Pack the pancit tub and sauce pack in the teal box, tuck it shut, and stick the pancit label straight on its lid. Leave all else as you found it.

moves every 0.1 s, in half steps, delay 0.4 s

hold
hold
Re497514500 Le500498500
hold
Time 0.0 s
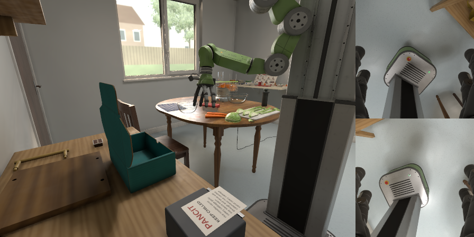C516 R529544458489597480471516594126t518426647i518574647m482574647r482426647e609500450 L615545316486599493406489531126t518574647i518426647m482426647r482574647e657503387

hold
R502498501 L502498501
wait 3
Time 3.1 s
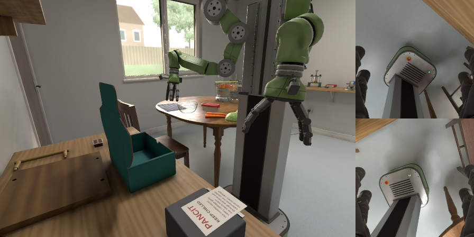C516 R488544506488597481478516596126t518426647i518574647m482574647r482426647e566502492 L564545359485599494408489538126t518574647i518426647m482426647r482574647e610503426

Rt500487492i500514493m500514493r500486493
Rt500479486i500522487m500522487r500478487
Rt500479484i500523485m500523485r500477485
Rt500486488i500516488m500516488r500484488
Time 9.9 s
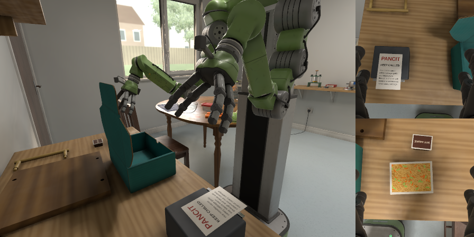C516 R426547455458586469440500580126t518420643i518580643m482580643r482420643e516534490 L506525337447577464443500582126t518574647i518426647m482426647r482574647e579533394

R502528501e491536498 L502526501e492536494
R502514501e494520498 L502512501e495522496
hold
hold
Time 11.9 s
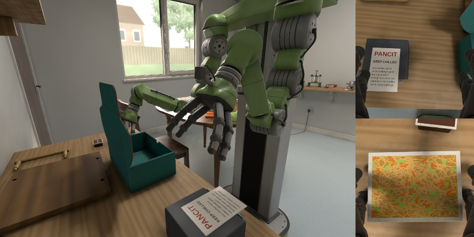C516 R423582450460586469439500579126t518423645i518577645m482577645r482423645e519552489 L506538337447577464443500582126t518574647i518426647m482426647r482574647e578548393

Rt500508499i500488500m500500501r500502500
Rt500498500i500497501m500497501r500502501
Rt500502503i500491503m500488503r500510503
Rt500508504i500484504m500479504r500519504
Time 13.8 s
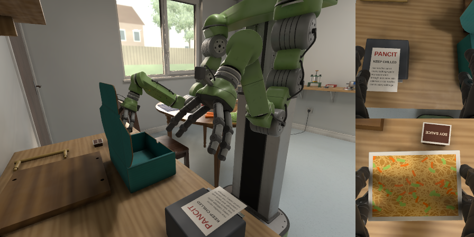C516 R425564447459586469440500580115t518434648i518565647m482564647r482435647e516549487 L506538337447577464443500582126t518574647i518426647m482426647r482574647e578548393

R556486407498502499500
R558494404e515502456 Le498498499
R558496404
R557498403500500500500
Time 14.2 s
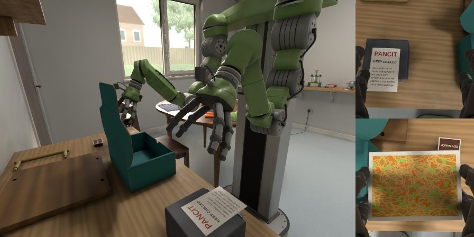C516 R433551435458586470441500581115t518434648i518565647m482564647r482435647e513545481 L506538337447577464443500582126t518574647i518426647m482426647r482574647e578548393

R557498403
R558496404500502500500
R555498412
R536498444
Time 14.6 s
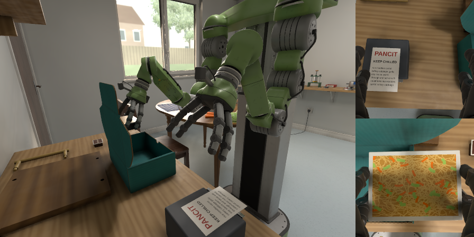C516 R445551414458586470442500581115t518434648i518565647m482564647r482435647e517545472 L506538337447577464443500582126t518574647i518426647m482426647r482574647e578548393

R514498481
hold
hold
hold
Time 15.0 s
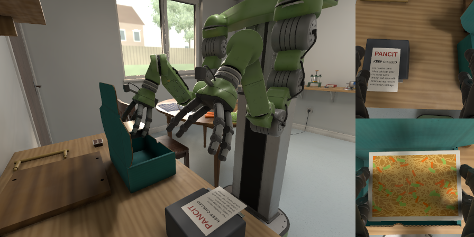C516 R456551395458586471443500582115t518434648i518565647m482564647r482435647e521542462 L506538337447577464443500582126t518574647i518426647m482426647r482574647e578547393

hold
R502496504
hold
R501496506
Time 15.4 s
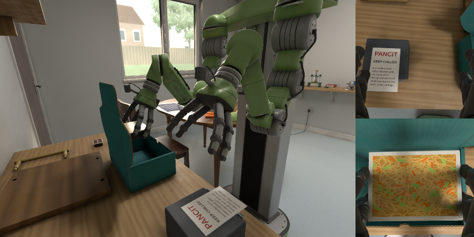C516 R457551394458586471443500582115t518434648i518565647m482564647r482435647e521542461 L506538337447577464443500582126t518574647i518426647m482426647r482574647e578547393

hold
hold
hold
R494530498
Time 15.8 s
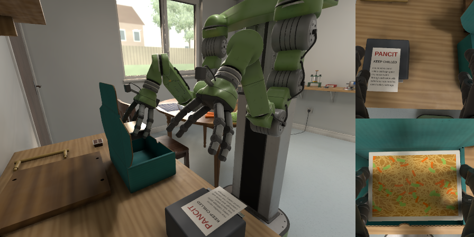C516 R457550394458586471443500582115t518434648i518565647m482564647r482435647e521542461 L506538337447577464443500582126t518574647i518426647m482426647r482574647e578547393

R485562494
R482578494
R484574495
R491574498
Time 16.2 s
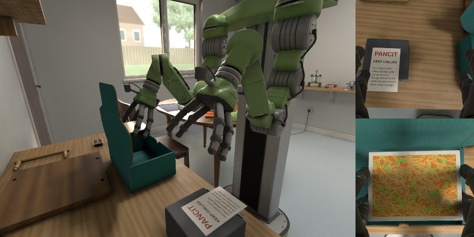C516 R456551394458586471443500582115t518434648i518565647m482564647r482435647e521542461 L506538337447577464443500582126t518574647i518426647m482426647r482574647e578547393

R496570502
R500558503
R502542504
R502528501
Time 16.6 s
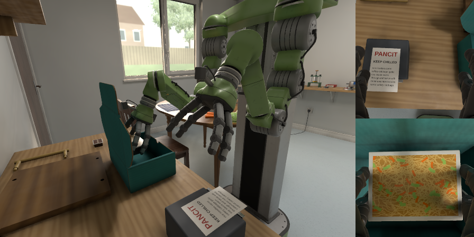C516 R453567392458586471443500582115t518434648i518565647m482564647r482435647e523545464 L506538337447577464443500582126t518574647i518426647m482426647r482574647e578547393

R502524501t500508502i500487503m500490503r500513503
R502514501t500502501i500496501m500496501r500504501
Rt500499500i500501500m500500501r500499500
Rt500499500i500501500m500500501
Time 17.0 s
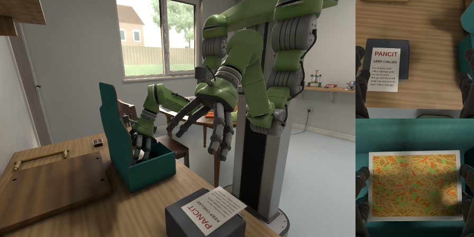C516 R452578393458586471443500582115t518434648i518565647m482564647r482435647e525548467 L506538337447577464443500582126t518574647i518426647m482426647r482574647e578547393

Rt500499500i500501500m500500501r500499501
Rt500498500i500502500m500500501r500499501
Rt500495500i500505500m500504501r500496501
Rt500492497i500508498m500508498r500492498
Rm500508497r500493497
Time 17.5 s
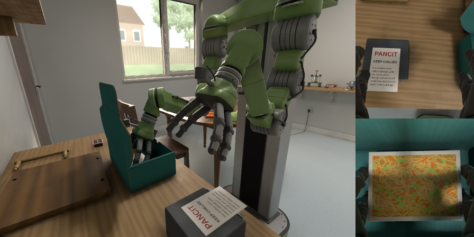C516 R452581393458586471443500582120t518432648i518568647m482569647r482431647e526549468 L506538337447577464443500582126t518574647i518426647m482426647r482574647e578547393

Rm500506497r500495498
Ri500502499m500501499r500499499
Rr500501500
hold
hold
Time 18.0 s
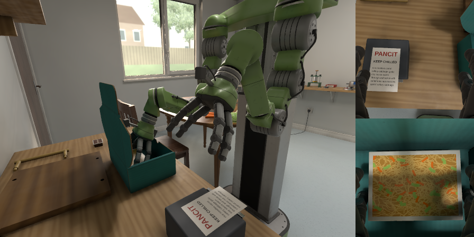C516 R452581393458586471443500582126t518424645i518575646m482577645r482423645e526549468 L506538337447577464443500582126t518574647i518426647m482426647r482574647e578547393

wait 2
R505470506
R511442508t500504502i500499501m500498501r500501501
R514424511t500509502i500493502m500492502r500506502
R514420511t500512502i500489502m500489502r500510502
R512412514t500509500i500489501m500489501r500510501
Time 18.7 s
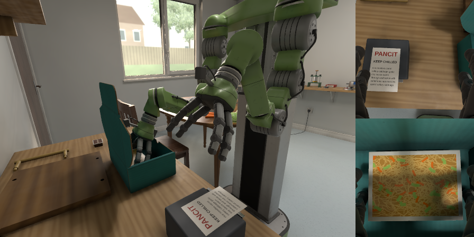C516 R453581393458586471443500582126t518423645i518576645m482577645r482423645e526549468 L506538337447577464443500582126t518574647i518426647m482426647r482574647e578547393

R510410520500500500500t500508500i500488500m500488500r500512500
R498424536499502502500t500506500i500489500m500489500r500512500
R482446554499502502500t500505500i500489500m500489500r500512500
R467472572499502502500t500505500i500496500m500495500r500505500
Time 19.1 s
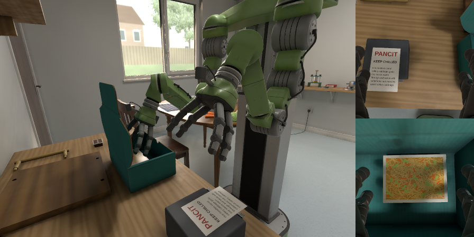C516 R455565395458586471443500582118t518434647i518568647m482568647r482431647e525547467 L507538337447577464443500582126t518574647i518426647m482426647r482574647e578547393

R453488584498502503500t500506500i500496500m500496500r500505500
R448498591498502503500t500507500i500496500m500496500r500504500
R447500592496502505500t500499500i500494500m500493500r500507500
R447500592498502506500t500498500i500499500m500499500r500502500
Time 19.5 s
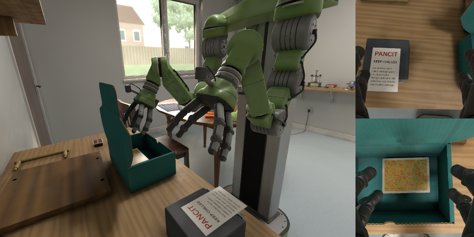C516 R453551403457585470443500582096t518442647i518554647m482554647r482445647e522544466 L507538337447577464443500582126t518574647i518426647m482426647r482574647e578547393

R448498591499502504500t500502500i500500499m500500499
R448498591499504504500t500505500i500494500m500494500r500506500
R448500591498504506500t500502500i500500499m500501500r500499500
R444504586498504506500t500501499i500501500m500502500
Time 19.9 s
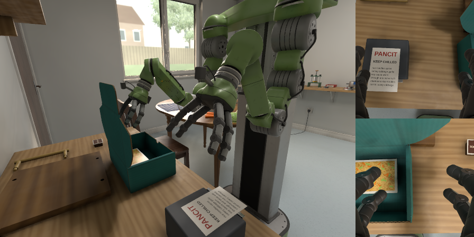C516 R442550421454583469444501583087t518446647i518550647m482549647r482451647e520546475 L506538337447577464443500582126t518574647i518426647m482426647r482574647e578547393

R441506576496502505500
R438512557496502505500
R438520534497504508500
R436530505497504508500
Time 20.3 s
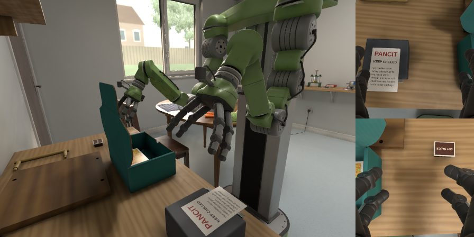C516 R430550440451581468446500584083t518449647i518548646m482548647r482452647e518547483 L506538337447577464443500582126t518574647i518426647m482426647r482574647e578547393

R434536481497504508500
R429542465497504508500
R432542457496504509500
R458526469
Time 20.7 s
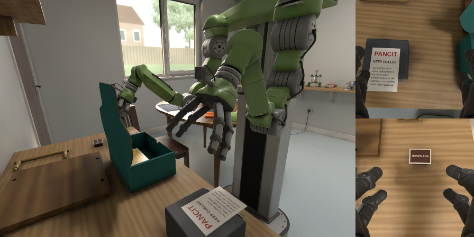C516 R417554450447578467448500585084t518450646i518549647m482550646r482450647e513546488 L506538337447577464443500582126t518574647i518426647m482426647r482574647e578547393

R487508488
R502498497
hold
hold
